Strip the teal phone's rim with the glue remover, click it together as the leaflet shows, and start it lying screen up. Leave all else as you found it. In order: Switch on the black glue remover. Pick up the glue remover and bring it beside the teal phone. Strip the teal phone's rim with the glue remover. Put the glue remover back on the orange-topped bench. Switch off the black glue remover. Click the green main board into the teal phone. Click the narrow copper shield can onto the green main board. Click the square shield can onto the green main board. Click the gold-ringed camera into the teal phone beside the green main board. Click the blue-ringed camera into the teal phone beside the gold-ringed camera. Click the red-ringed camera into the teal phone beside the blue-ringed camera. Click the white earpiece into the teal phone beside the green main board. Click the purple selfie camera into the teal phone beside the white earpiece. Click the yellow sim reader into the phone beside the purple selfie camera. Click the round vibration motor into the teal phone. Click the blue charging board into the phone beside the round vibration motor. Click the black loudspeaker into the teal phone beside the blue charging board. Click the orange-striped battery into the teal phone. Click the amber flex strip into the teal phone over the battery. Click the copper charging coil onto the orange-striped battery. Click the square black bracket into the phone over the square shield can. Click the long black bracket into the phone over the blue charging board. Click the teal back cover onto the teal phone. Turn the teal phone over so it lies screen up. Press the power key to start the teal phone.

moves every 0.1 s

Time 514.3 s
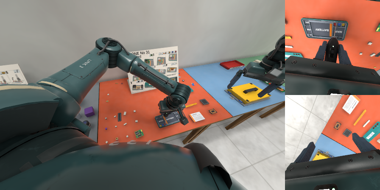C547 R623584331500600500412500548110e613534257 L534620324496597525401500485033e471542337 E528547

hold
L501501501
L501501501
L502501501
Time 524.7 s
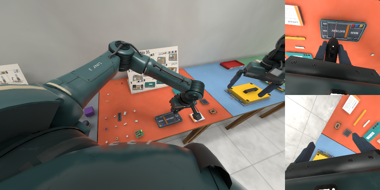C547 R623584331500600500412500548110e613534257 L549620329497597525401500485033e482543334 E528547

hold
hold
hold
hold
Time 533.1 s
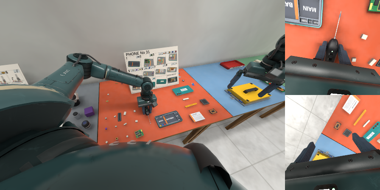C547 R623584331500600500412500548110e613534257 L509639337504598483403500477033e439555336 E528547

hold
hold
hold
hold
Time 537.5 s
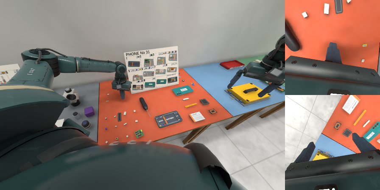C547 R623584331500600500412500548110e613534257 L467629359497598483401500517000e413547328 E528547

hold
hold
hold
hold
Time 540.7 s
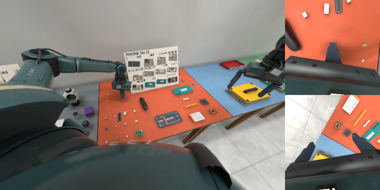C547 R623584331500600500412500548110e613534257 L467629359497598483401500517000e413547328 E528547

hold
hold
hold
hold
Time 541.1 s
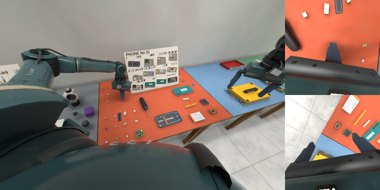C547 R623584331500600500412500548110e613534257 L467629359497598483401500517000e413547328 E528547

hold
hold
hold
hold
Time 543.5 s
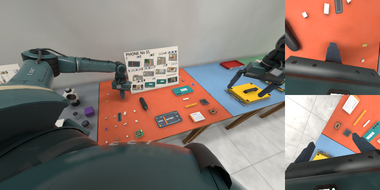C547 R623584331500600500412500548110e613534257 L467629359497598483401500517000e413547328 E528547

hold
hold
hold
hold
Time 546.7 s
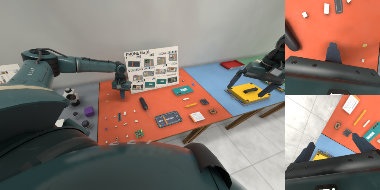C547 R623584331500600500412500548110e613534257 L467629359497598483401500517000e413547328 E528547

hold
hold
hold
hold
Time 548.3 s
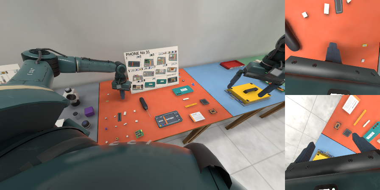C547 R623584331500600500412500548110e613534257 L467629359497598483401500517000e413547328 E528547

hold
hold
hold
hold
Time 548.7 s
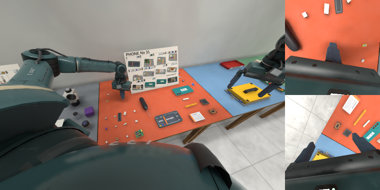C547 R623584331500600500412500548110e613534257 L467629359497598483401500517000e413547328 E528547

hold
hold
hold
hold
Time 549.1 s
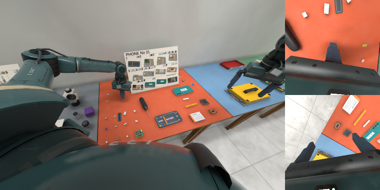C547 R623584331500600500412500548110e613534257 L467629359497598483401500517000e413547328 E528547

hold
hold
hold
hold
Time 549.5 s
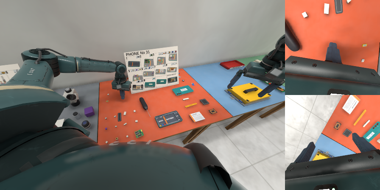C547 R623584331500600500412500548110e613534257 L467629359497598483401500517000e413547328 E528547

hold
hold
hold
hold
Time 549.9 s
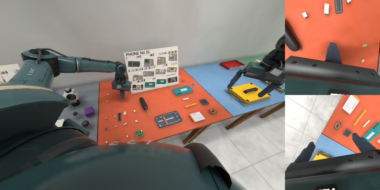C547 R623584331500600500412500548110e613534257 L467629359497598483401500517000e413547328 E528547

hold
hold
hold
hold
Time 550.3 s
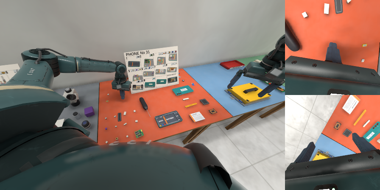C547 R623584331500600500412500548110e613534257 L467629359497598483401500517000e413547328 E528547

hold
hold
hold
hold
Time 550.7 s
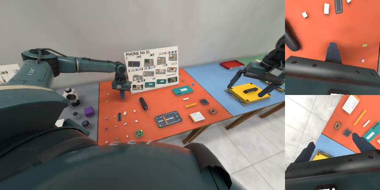C547 R623584331500600500412500548110e613534257 L467629359497598483401500517000e413547328 E528547

hold
hold
hold
hold
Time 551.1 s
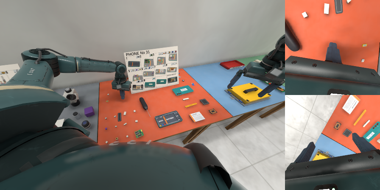C547 R623584331500600500412500548110e613534257 L467629359497598483401500517000e413547328 E528547

hold
hold
hold
hold
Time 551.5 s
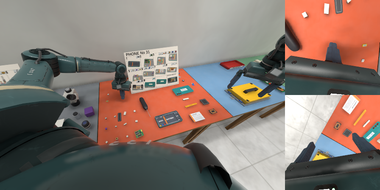C547 R623584331500600500412500548110e613534257 L467629359497598483401500517000e413547328 E528547

hold
hold
hold
hold
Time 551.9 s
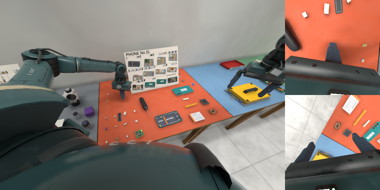C547 R623584331500600500412500548110e613534257 L467629359497598483401500517000e413547328 E528547

hold
hold
hold
hold
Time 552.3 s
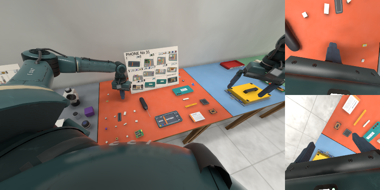C547 R623584331500600500412500548110e613534257 L467629359497598483401500517000e413547328 E528547

hold
hold
hold
hold
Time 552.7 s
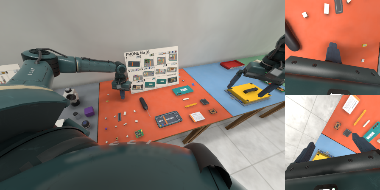C547 R623584331500600500412500548110e613534257 L467629359497598483401500517000e413547328 E528547

hold
hold
hold
hold
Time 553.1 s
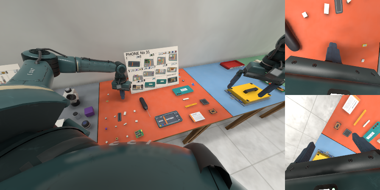C547 R623584331500600500412500548110e613534257 L467629359497598483401500517000e413547328 E528547

hold
hold
hold
hold
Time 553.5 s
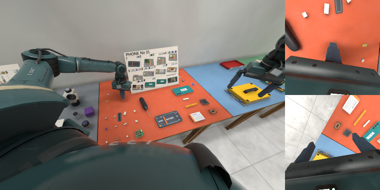C547 R623584331500600500412500548110e613534257 L467629359497598483401500517000e413547328 E528547

hold
hold
hold
hold
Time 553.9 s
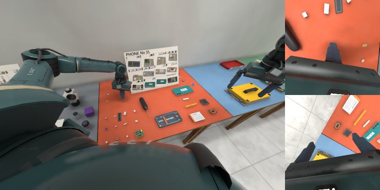C547 R623584331500600500412500548110e613534257 L467629359497598483401500517000e413547328 E528547

hold
hold
hold
hold
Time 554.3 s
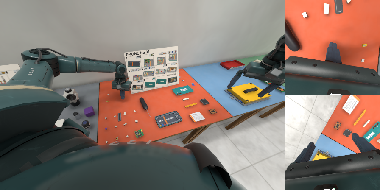C547 R623584331500600500412500548110e613534257 L467629359497598483401500517000e413547328 E528547

hold
hold
hold
hold
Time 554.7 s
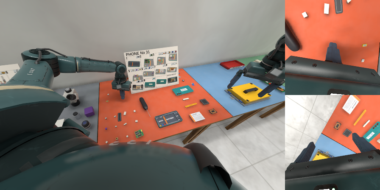C547 R623584331500600500412500548110e613534257 L467629359497598483401500517000e413547328 E528547

hold
hold
hold
hold
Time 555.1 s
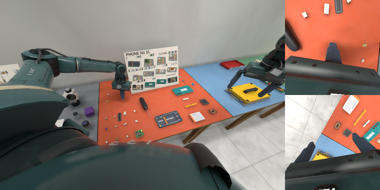C547 R623584331500600500412500548110e613534257 L467629359497598483401500517000e413547328 E528547

hold
hold
hold
hold
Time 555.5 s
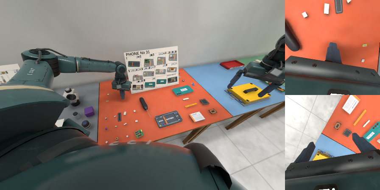C547 R623584331500600500412500548110e613534257 L467629359497598483401500517000e413547328 E528547

hold
hold
hold
hold
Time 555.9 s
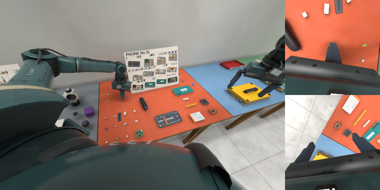C547 R623584331500600500412500548110e613534257 L467629359497598483401500517000e413547328 E528547

R499500500500501500460 L499499500500500500540
R493501501499505501460 L494496497500500500540
R485502503498509501460 L488492493500500500540
R475503505497514502460 L481487489502502499540
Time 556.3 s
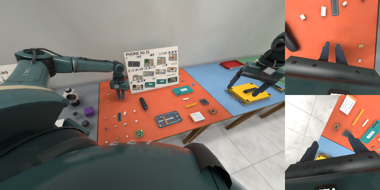C547 R618585332499600499417500556083e612535258 L464627358497599483402500517023e410547326 E528547

R467503506496518503466 L475482487504503499538
R460504507496519503500 L471479485505505499500
R457505508496519503500 L470479484506506499500
R454506508497519504500 L472481486507507499500
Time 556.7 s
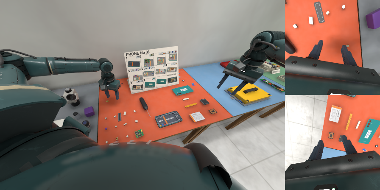C547 R602587335493600494435500576054e608536263 L452619351498600492403500525056e397544315 E528547

R454505509497520505500 L477484489507507498500
R454505509497520505500 L483488491506506498500
R454506510497520504500 L488492494504505499500
R453506510498519505500 L494495497
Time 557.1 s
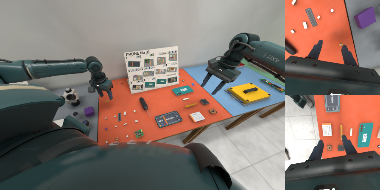C547 R583589339485599493459500591054e602538268 L446614348500600499405500533056e388543304 E528547

R453505510499519505500 L498498499501501500500
R454505510499519505500
R454505510499520505500
R454505511499520505500
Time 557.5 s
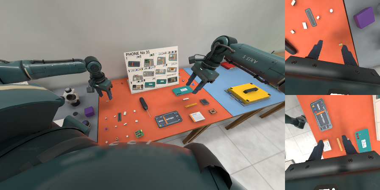C547 R563591343476597496486500599054e596540272 L445614348500600500406500533056e388543303 E528547

R454505511500519506500
R454505511500519506500
R454506511501520505500
R454507511501520505500
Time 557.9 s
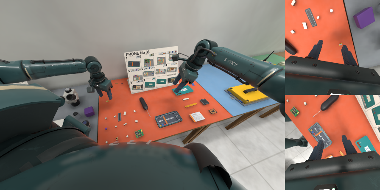C547 R544593348469595505514500599054e590543276 L445614348500600500406500533056e388543303 E528547

R455509511501519505500e485504507
R457511511502519505500e486504506
R456512511502519505500e484506506
R457514511502520505500e481507508
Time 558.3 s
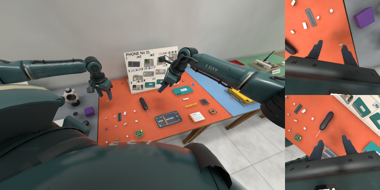C547 R526598353465592516540500591054e584545279 L445614348500600500406500533056e388543303 E528547

R458516512503520505500
R460520511503519505500
R462522510503519505500
R466527510503519504500
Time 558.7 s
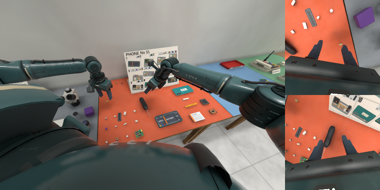C547 R509607357465589529564500577054e575548282 L445613348500600500406500533056e388543303 E528547

R469530509504520504500
R475533507504520504500
R481534506505520504500
R489532505505519503500
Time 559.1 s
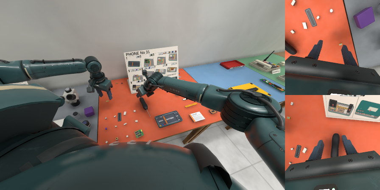C547 R500620361471585544583500556054e566554283 L445614348500600500406500533056e388543303 E528547

R494528504504519503500
R498521503504516502500
R500515502503513502500
R501508501502508501500
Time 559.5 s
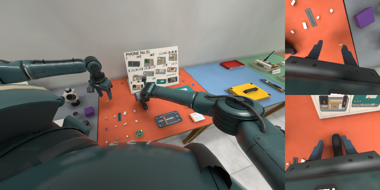C547 R499629362479582553593500537054e561558283 L445614348500600500406500533056e388543303 E528547

hold
hold
hold
hold
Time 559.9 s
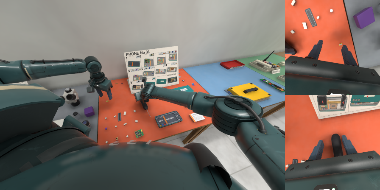C547 R499629362479582554593500536054e561558283 L445614348500600500406500533056e388543303 E528547

hold
hold
hold
hold
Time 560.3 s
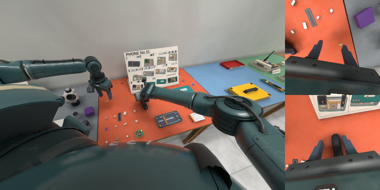C547 R499629362479582554593500536054e561558283 L445614348500600500406500533056e388543303 E528547

hold
hold
R500501500
R503504500
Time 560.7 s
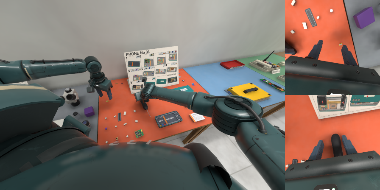C547 R499629362479582554593500536054e561558283 L445614348500600500406500533056e388543303 E528547

R506509500
R506514500499501500500
R503518499
R500516499
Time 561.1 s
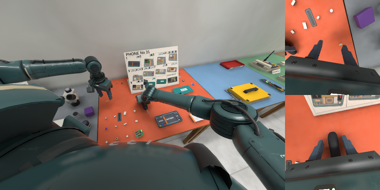C547 R501635362480582553594500535054e560562282 L445614348500600500406500533056e388543303 E528547

R500512500
hold
hold
hold
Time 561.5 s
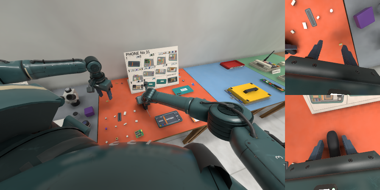C547 R501637362480582553594500535054e559564281 L445614348500600500406500533056e388543303 E528547

R500500500
hold
hold
hold
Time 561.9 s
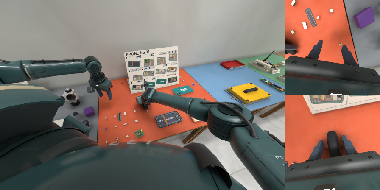C547 R501637362480582553594500535054e559564281 L445614348500600500406500533056e388543303 E528547

hold
hold
hold
hold
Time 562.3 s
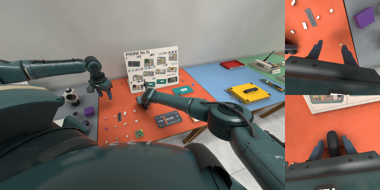C547 R501637362480582553594500535054e559564281 L445614348500600500406500533056e388543303 E528547

R500500500500500500493
hold
hold
R500500500500500500493
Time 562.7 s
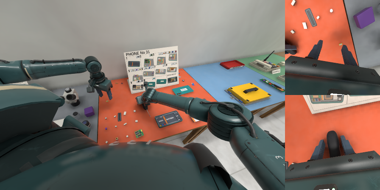C547 R501637362480582553594500535043e559564281 L445614348500600500406500533056e388543303 E528547

hold
R500500500500500500493
hold
R500500500500500500493
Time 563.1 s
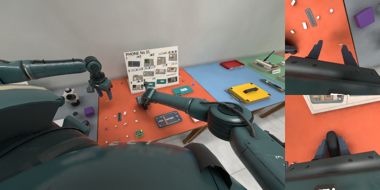C547 R501637362480582553594500535033e559564281 L445614348500600500406500533056e388543303 E528547

hold
hold
hold
hold
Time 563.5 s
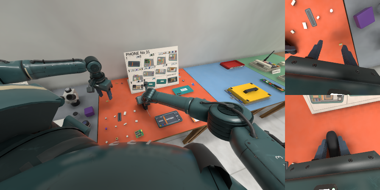C547 R501637362480582553594500535032e559564281 L445614348500600500406500533056e388543303 E528547

hold
hold
hold
hold
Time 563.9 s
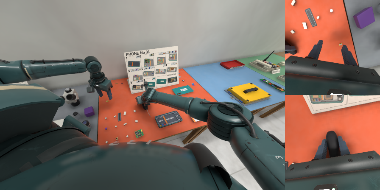C547 R501637362480582553594500535032e559564281 L445614348500600500406500533056e388543303 E528547

hold
hold
hold
hold
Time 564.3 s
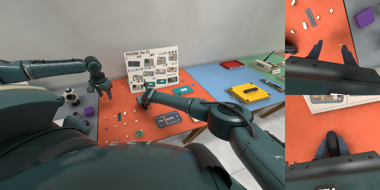C547 R501637362480582553594500535032e559564281 L445614348500600500406500533056e388543303 E528547

hold
hold
hold
hold
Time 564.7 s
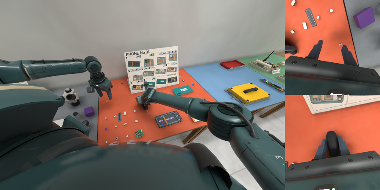C547 R501637362480582553594500535032e559564281 L445614348500600500406500533056e388543303 E528547

hold
hold
hold
hold
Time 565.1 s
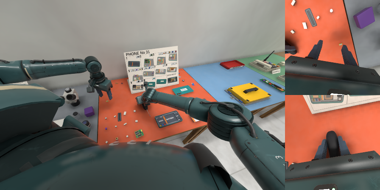C547 R501637362480582553594500535032e559564281 L445614348500600500406500533056e388543303 E528547

hold
hold
hold
hold
